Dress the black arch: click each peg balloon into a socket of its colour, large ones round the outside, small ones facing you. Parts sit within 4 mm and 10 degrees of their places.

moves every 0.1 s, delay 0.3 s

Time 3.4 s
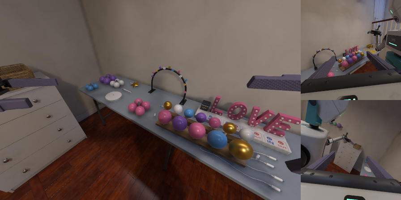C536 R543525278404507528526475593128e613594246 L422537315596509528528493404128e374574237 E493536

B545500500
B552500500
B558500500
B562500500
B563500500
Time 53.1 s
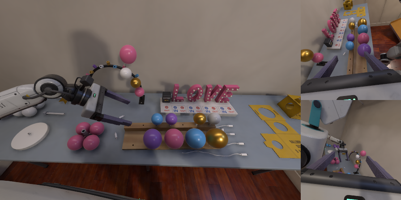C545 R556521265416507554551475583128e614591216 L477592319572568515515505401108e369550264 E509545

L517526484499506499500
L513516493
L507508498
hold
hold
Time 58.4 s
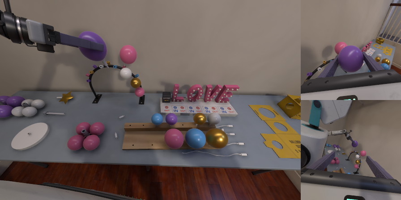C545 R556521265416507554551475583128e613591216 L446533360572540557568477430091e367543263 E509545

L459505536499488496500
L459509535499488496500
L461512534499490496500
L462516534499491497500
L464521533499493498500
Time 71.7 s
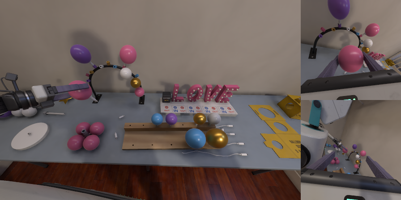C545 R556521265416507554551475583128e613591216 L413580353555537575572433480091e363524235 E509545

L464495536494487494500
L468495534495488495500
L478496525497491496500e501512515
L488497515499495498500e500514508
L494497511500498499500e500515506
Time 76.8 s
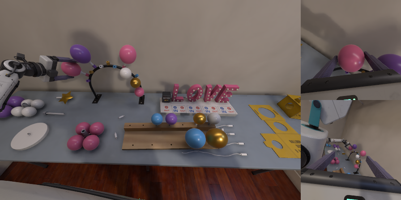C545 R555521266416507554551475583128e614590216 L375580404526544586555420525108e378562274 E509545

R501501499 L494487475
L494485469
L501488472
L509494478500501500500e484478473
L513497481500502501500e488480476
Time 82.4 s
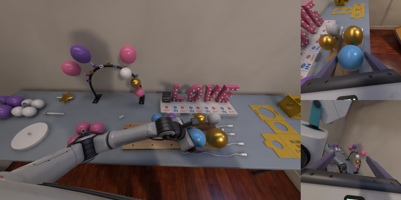C545 R556521265416507554551475583128e614591216 L559626306569571516523500403108e441596284 E509545

L500500500
hold
hold
hold
hold
hold
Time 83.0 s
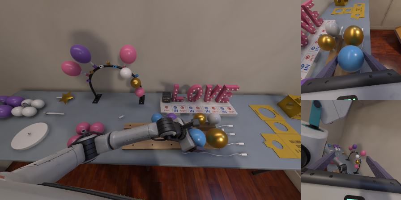C545 R556521265416507554551475583128e614591216 L560627306569571516523500403093e441596284 E509545

hold
L500492500500500500497
L500482500
L499471502500499500500
L497462506501498502500
L494457514503497504500
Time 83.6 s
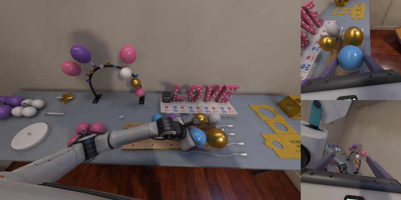C545 R556521265416507554551475583128e614591216 L560625306569571516523500403090e441596284 E509545

L490456522504495506500
L485460530506492509500
L481465536508490511500
L479469540508489512500
L478473543508489512500
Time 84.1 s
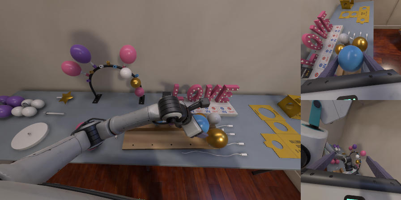C545 R556521265416507554551475583128e614591216 L557605312564574522528505404090e446587293 E509545

L477476544508489512500e507464518
L476478545509489512500e500455520
L474480546509489512500e498455517
L473482546508489512500e499456513
L473484546508489512500e501461509
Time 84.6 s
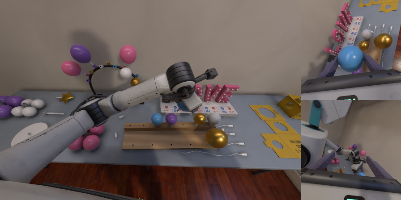C545 R556521265416507554551475583128e614591216 L544587337537580547544529415090e452568304 E509545

L473484546508489512500e505468505
L472486545508490512500e506469503
L471487545509490512500
L470489545509489512500
Re500499500 L469491545509489512500e511481498
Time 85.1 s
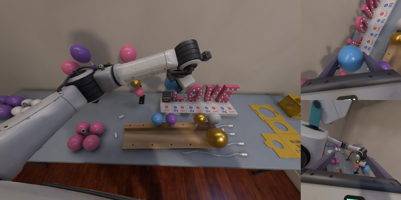C545 R556521265416507554551475582128e614590216 L529577363506577564550553432090e452545310 E509545

L468494544508491510500e509484499
L466497541506493508500
L465504535504495506500
L466510528503497504500
L474512517
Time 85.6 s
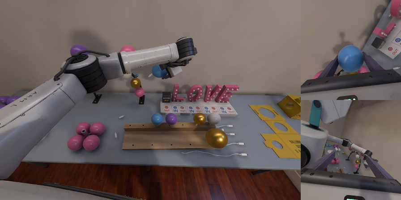C545 R556522265416507554551475583128e613591216 L511573388477564573548573451090e457535310 E509545

L484510507
L493505501
L498502499500500500505
hold
hold
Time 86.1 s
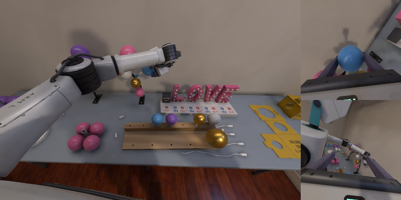C545 R556522265416507554551475583128e613591216 L498577399471560574546577456091e452537311 E509545

L501500500
hold
hold
hold
L499501500
L498502501
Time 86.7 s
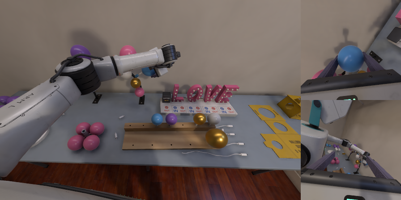C545 R556522265416507554551475583128e613591216 L497578398471560574546577456092e451537311 E509545

L497504501
L494505501
L491507502
L488508503
L487509504
L485510504
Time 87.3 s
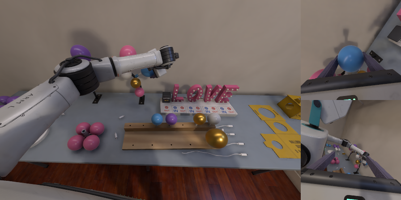C545 R556522265416507554551475583128e613591216 L495579399472560575546577456092e450538311 E509545

L480513505
L476515506
R497500503 L475516507
L474516506
R496499503 L473517506
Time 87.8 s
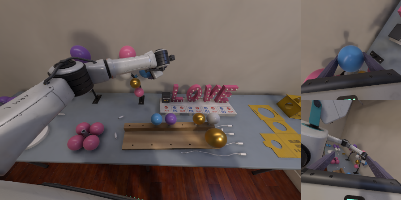C545 R556522265416507554551475582128e612591216 L493581400475559576546577456092e444539313 E509545

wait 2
L473517506
hold
L477514505
R497500503 L484510503
L489507501
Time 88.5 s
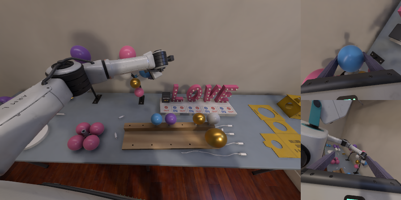C545 R555522266416507554551475582128e612591216 L492581401476559577546577456092e442540313 E509545

L492505500
L494503500498497501516
R499499500
hold
hold
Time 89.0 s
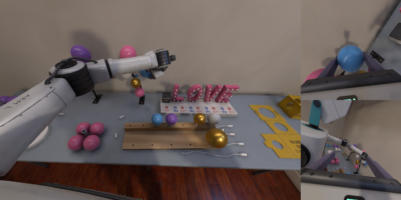C545 R555522266416507554551475583128e613591216 L493581400473559576546577456092e445539312 E509545

hold
hold
L502497496
L504492491
L507486483
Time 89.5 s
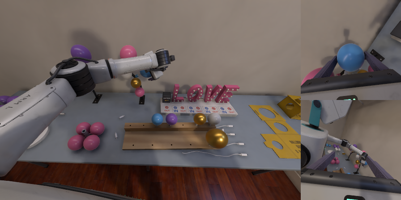C545 R556522265416507554551475583128e613591216 L492582400471560575546577456108e446539312 E509545

L510481476
Re501500500 L514483469499500499500e499487500
L518489463498501498500e499485499
L523497459497503496500
L527502456496505492500
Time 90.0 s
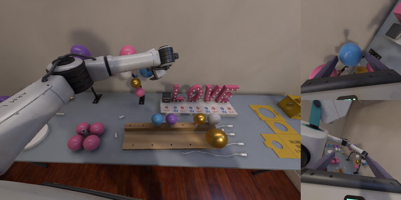C545 R556522265416507554551475583128e613591216 L495576393471560575546577456108e445536312 E509545

L530506454494507489500
L530509454493509487500
L531511455493510486500
L532513455492510486500
L532513455492510486500
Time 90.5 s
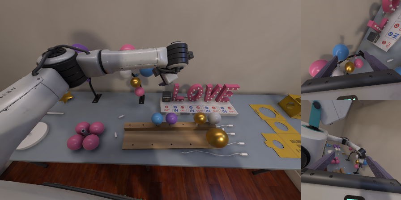C545 R556520265416507554551475583128e615589216 L508573369485567573551568448108e444532312 E509545

L531514456492510486500
L532515457493510486500
L532517457493510486500
L532518457493510486500
L531518458493510486500
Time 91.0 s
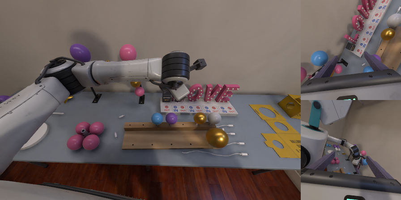C545 R556520265416507554551475583128e615590216 L525579344518576563554546430108e440540312 E509545

L532519459493510486500
L532521460492510486500
L533523461493510487500
L534525463494510487500
L534527468495508489500
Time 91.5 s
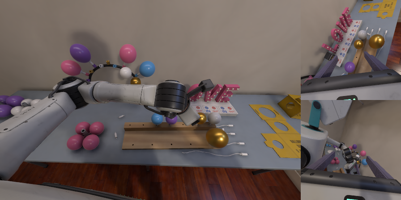C545 R556520265416507554551475583128e615590216 L543589321548574547549521415108e440554310 E509545

L534529474496506492500
L530526483497504495500
L521519493499502497500
L512511499
hold
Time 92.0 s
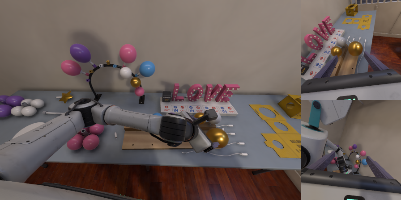C545 R556520265416507554551475583128e615590216 L562603302569566529537502407108e444571304 E509545

hold
L499500501
hold
hold
L506506503
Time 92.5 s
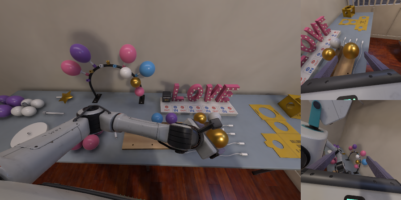C545 R556520265416507554551475583128e615590216 L568609300572564528536500407108e448575301 E509545

L514512505
L523520508
L529526511e524502491
L529526511
L526522509
L519518507
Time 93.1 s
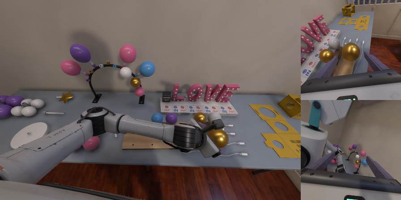C545 R556520265416507554551475583128e615590216 L574614302572564527536500407108e453577299 E509545

L513512505
L507506502
L502502500499500500500
hold
L499499501500500500479
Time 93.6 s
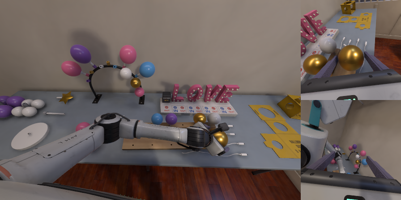C545 R556521265416507554551475583128e613591216 L587626307572564528536500407108e463579295 E509545

hold
hold
hold
hold
hold
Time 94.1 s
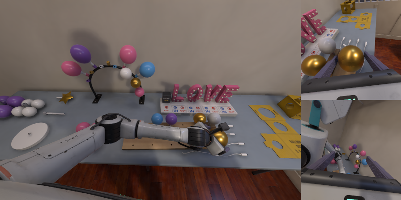C545 R556521265416507554551475583128e614591216 L587627307572564527535500406108e464579295 E509545

hold
L500500500500500500495
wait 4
L500492500
L500482500
L497471502
L493461505500499500500
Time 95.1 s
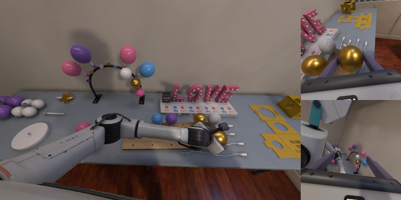C545 R556521265416507554551475583128e614591216 L587626307572564527535500406090e464579295 E509545

L485457509
L477457514501498500500e481480517
L472459517501496500500e476479517
L469461519500495500500
L466464521501494500500
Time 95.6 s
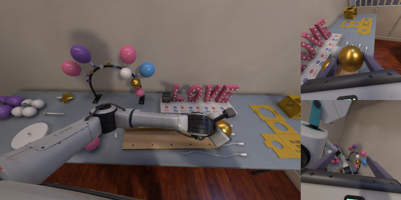C545 R556521265416507554551475583128e613591216 L582607310571564528537500407090e461572300 E509545

L464467522501494499500
L463468523501493499500
L462469524501492500500
L461471524501492500500
L461471524501492500500
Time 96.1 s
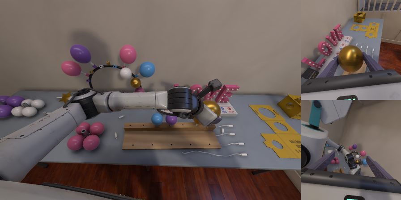C545 R556521265416507554551475583128e614591216 L563586321569563537546501411090e446562307 E509545

L460472524501492500500
L459473524502492499500e468485499
L459475525502493499500e468486497
L459475525501493500500e469487496
L459476525501492500500e472487495
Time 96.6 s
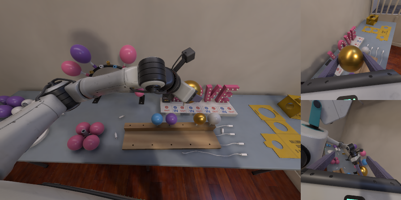C545 R556521265416507554551475583128e614591216 L541570335563561548559503419090e430554309 E509545

L458476526501492500500e471488493
L458477525501492500500e473489492
L457477526502492500500e475489491
L457478526502492499500e475490489
L457478526501492499500
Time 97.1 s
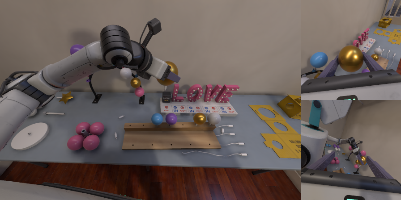C545 R556521265416507554551475583128e614591216 L520558347557560557569504428090e413547307 E509545

L456479526501492500500
L456480526501492500500
L456481527502492500500
L456482527502492500500
L455483527501492499500
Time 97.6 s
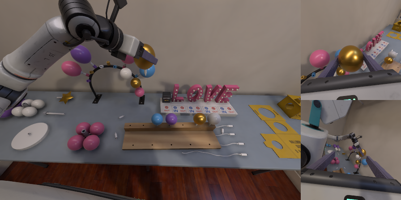C545 R556522265416507554551475583128e613591216 L493544363547557567580505440090e399542301 E509545

L455484527501492499500
L455485527502493500500
L455487528502493500500
L454490528501493499500
L454494528501494499500
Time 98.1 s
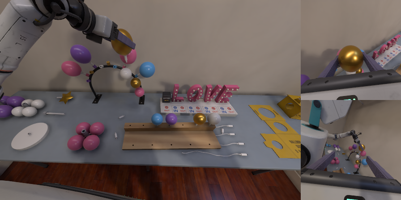C545 R556522265416507554551475583128e613591216 L468535378537555575588505452090e391539295 E509545

L456501529502496500500
L460509528501497500500
L469520523501497500500
L480527517
L491525510
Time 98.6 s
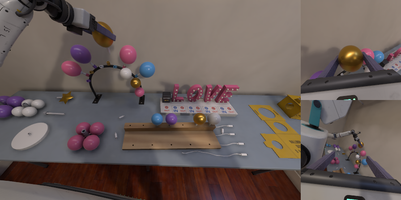C545 R556522265416507554551475583128e613591216 L444532394530553579592505461090e386538291 E509545

L497519504
L500510501
hold
L500500500
L500500500
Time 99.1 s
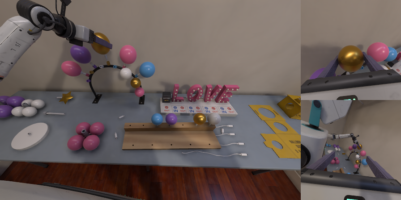C545 R556522265416507554551475583128e613591216 L436544401528553580593506463091e384543289 E509545

hold
L500502500
L500504501
L500507501
L500510501
L500513502
L500515503
